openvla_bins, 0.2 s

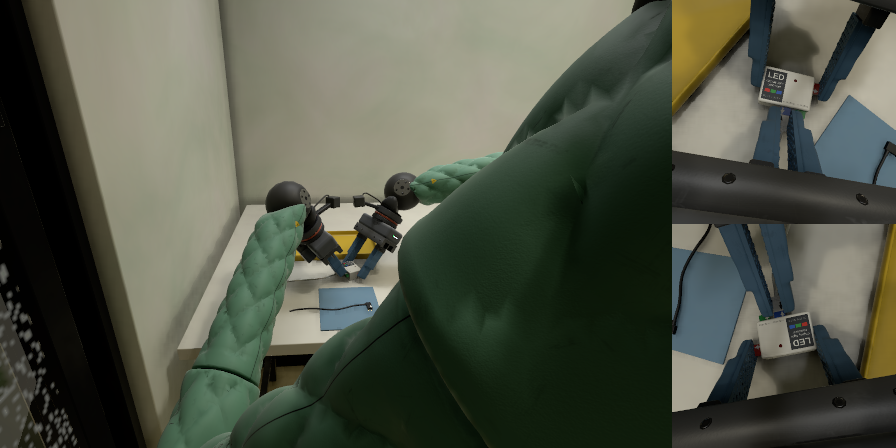R 45 100 834, -53 85 2, -49 -33 80, 56. L 6 101 811, 47 68 57, 49 33 -80, 9. Camera 1206, 1 -93 -38

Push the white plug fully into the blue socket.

128 127 127 128 128 128 182 129 128 128 128 129 127 55
